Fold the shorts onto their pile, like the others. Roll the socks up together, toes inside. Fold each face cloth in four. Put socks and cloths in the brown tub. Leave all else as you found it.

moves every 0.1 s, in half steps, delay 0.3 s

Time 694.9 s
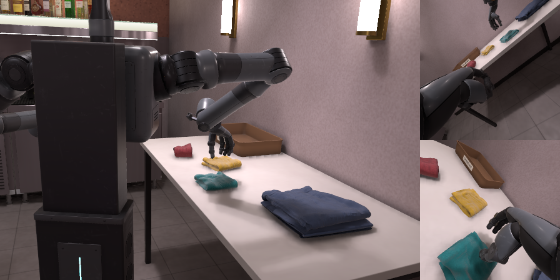C514 R510607623499600500564500577050t516514623i527580624m506580624r484580621e547514545 L368626629522597510410524463000t535422595i530390620m506460565r487463559e316566534

L500500500500500500500
hold
hold
R500506496500486500500t500499500i500501500m500501500r500501500
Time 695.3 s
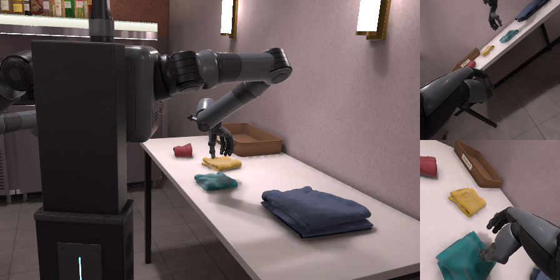C514 R511607623500600500565500576050t516514623i527580624m506580624r484580621e547514545 L369626629522597509410524463000t535422595i530390620m506460565r487463559e316566535

R500512491500472500500t500498500i500502500m500502500r500502500
R502516486500468500500t500496500i500504500m500504500r500504500
R500516487501466502500t500498500i500502500m500502500r500502500
R501516488501466502500t500495500i500504500m500504500r500504500
R501516488500468500500t501498500i500502500m500502500r500502500
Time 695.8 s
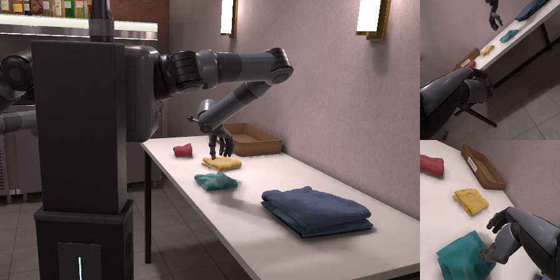C514 R511608622500600499559500580051t516514623i527580624m506581624r484581621e548513543 L369626629522597509410524463000t535422595i530390620m506460565r487463559e316566534

R499516489500468500500t501495500i500505500m500505500r500505500
R498518487501468502500t500498500i500502500m500502500r500502500
R498518487501468502500t500495500i500505500m500505500r500505500
R498518487500466500500t500498500i500501500m500501500r500501500
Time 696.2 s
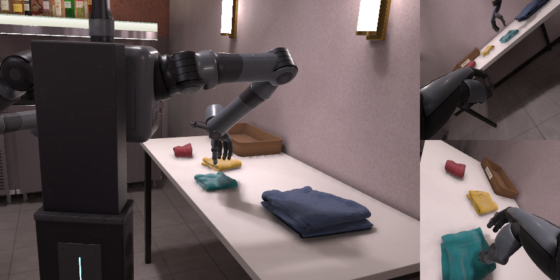C514 R511612619500600500535500594059t516509623i527585625m506585624r484585621e550513538 L369626629522597509410524463000t535422595i530390620m506460565r487463559e316566534

R499518489500466500500t500495500i500504500m500504500r500504500
R497518490501468502500t500498500i500501500m500502500r500501500
R496520488501468502500t500496500i500503500m500504500r500504500
R496520488503468501500t500498500m500502500r500502500
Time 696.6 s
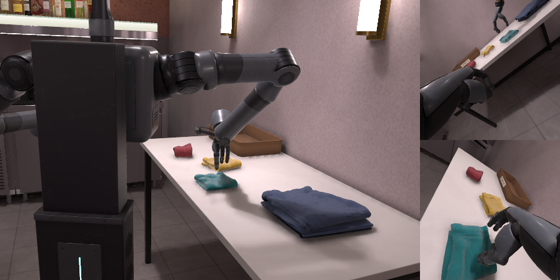C514 R511616617500600500510500599067t517505623i527589625m506589624r484589621e551514534 L369626629522597509410524463000t535422595i530390620m506460565r487463559e316566534

R495520487503468501500t500497500i500503500m500503500r500503500
R497522486501468502500
R495524487501468502500t500498500i500503500m500502500r500502500
R494522487500470500500
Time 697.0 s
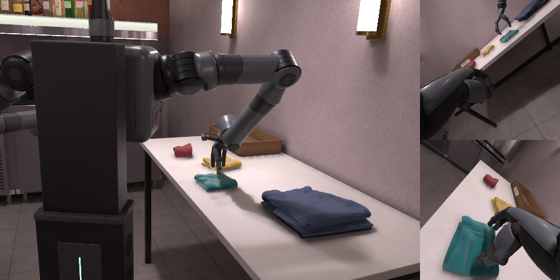C514 R510620614500600501485499599073t517502623i528591625m506592624r483592621e552515533 L369626629522597509410524463000t535422595i530390620m506460565r487463559e316566534

R496514493500480500500t500499500i500501500
hold
hold
hold
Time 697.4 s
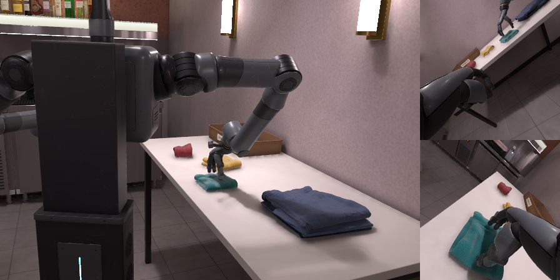C514 R509625612499600501464498593078t517500623i528594625m506594624r483594621e552518532 L369626629522597509410524463000t535422595i530390620m506460565r487463559e316566534

hold
hold
R499498498
hold
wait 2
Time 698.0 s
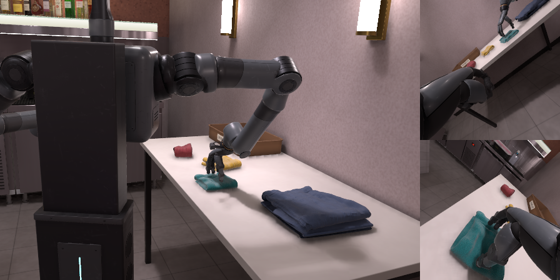C514 R509626611499600502459498591079t516499623i528594625m506594624r483594621e552519531 L369626629522597509410524463000t535422595i530390620m506460565r487463559e316566534

R501508502
R501516502
R501520502
R502518504
R500518504
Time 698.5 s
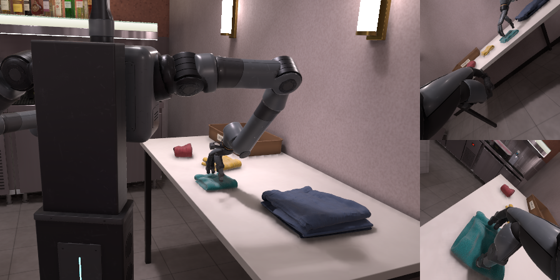C514 R509626611499600502459498591079t516499623i528594625m506594624r483594621e552520531 L369626629522597509410524463000t535422595i530390620m506460565r487463559e316566534

R500516504
R501510502
hold
hold
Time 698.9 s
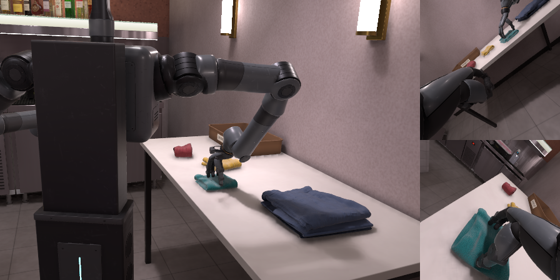C514 R509630612499600501459498591079t516499623i528594625m506594624r483594621e552524532 L369626629522597509410524463000t535422595i530390620m506460565r487463559e316566534

hold
R500504500
R500506500
R500506500m500501500
R500506500t501500500
